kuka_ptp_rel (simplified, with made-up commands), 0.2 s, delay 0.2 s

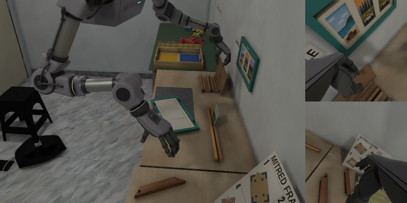R joints -32 14 132 6 -63 11, 311 -309 272, 0 0 -100, 100 0 0, 96, tips 15 -12 123, 26 105 124, 5 106 125, -16 106 122, -40 102 103. L joints -7 52 74 64 -46 -15, 384 625 205, -14 -3 -99, -99 -3 14, 22, tips 15 -28 124, 22 -65 125, 5 -66 125, -12 -66 122, -32 -67 109. Torso joints 718. Base. Camera 530 -929 849, -31 79 -53, 93 37 0

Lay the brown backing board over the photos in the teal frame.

R: PTP_REL {A1 0.08, A2 -0.03, A3 -0.02, A4 0.00, A5 -0.04, A6 -0.03}
L: PTP_REL {A1 0.14, A2 -0.04, A3 -0.08, A4 -0.03, A5 -0.07, A6 -0.06}
L: GRIP(22.7)
SET_base({forward 14.9, left 26.7, turn_left 1.54})
